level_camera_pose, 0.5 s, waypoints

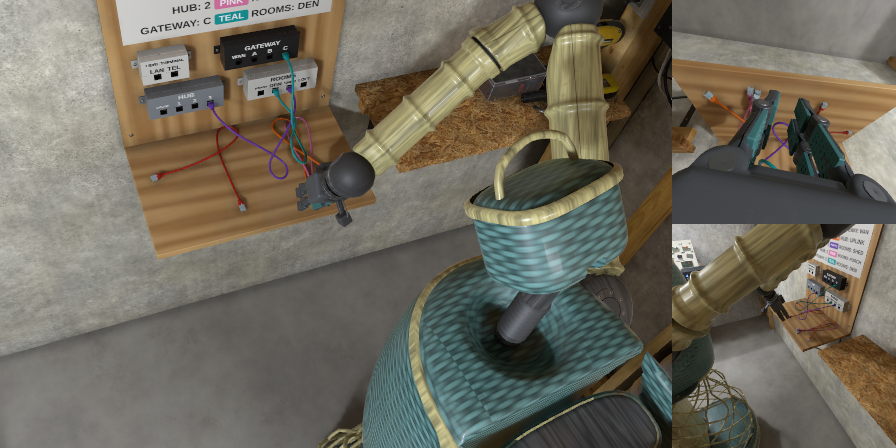R 94 1247 914, -28 88 38, -94 -18 -28, 23. Base. Camera 2260, 10 82 56, 99 -12 0
R524812479472588538406482472023 B500500500

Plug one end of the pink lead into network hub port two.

R535823501477597508404479484023
